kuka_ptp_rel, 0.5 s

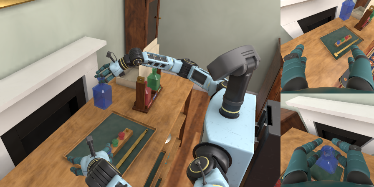R joints 87 39 -66 88 -117 57 -64, 713 -122 361, 77 35 -53, 41 -91 -1, 21, tips 19 -19 131, 19 19 131, -19 21 131, -19 -20 131. L joints 53 115 -42 128 135 -41 58, 469 302 335, 61 -52 -59, -64 -77 2, 112, tips 19 66 131, 19 -66 131, -19 -66 131, -19 66 131. Torso joints 689. Base. Camera 133 666 937, 33 -75 -58, -91 -42 2

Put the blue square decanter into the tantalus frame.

R: PTP_REL {A1 2.80, A2 11.28, A3 8.15, A4 -2.27, A5 18.27, A6 7.03, A7 -19.82}
R: GRIP(21.3)
R: SET_middle({middle_x 0.0, middle_y -1.1, middle_z 0.0})
R: SET_ring({ring_x 0.0, ring_y 1.4, ring_z -1.0})
L: PTP_REL {A1 -0.05, A2 -0.07, A3 0.01, A4 -0.07, A5 -0.04, A6 -0.02, A7 0.00}
